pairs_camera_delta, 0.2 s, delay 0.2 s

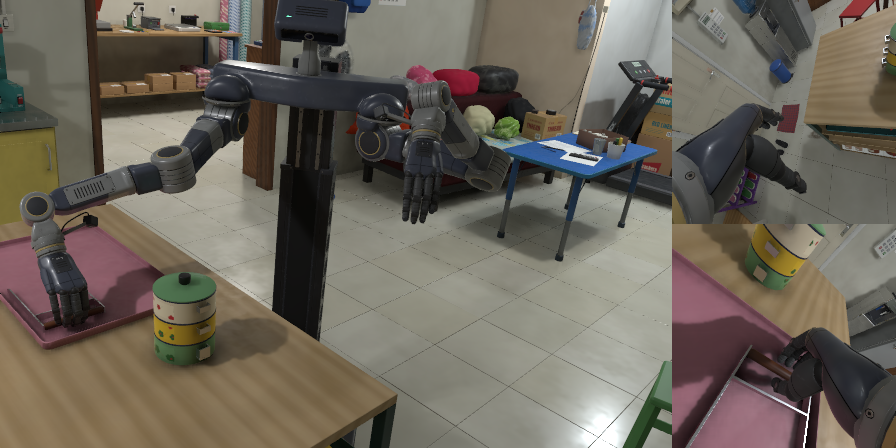R -560 195 1314, -9 92 38, 70 33 -63, 25, tips 15 26 124, 21 66 125, 4 67 125, -13 66 122, -28 68 109. L 152 -37 1273, -10 92 38, 13 -37 92, 96, tips 15 12 123, 21 -106 124, 4 -106 125, -13 -107 122, -28 -104 102. Base. Camera 748, 9 -92 -38

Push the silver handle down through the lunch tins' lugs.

R: position x=-1 y=+2 z=+2 rotation rx=+0.2 ry=+0.0 rz=+0.1 grip=-13 thumb thumb_x=+0 thumb_y=+7 thumb_z=+0 index index_x=+0 index_y=-9 index_z=+0 middle middle_x=+0 middle_y=-7 middle_z=+0 ring ring_x=+0 ring_y=-8 ring_z=+0 little little_x=+0 little_y=-8 little_z=+0 | L: position x=+0 y=+1 z=-1 | base forward=+0 left=+0 turn_left=+0.0
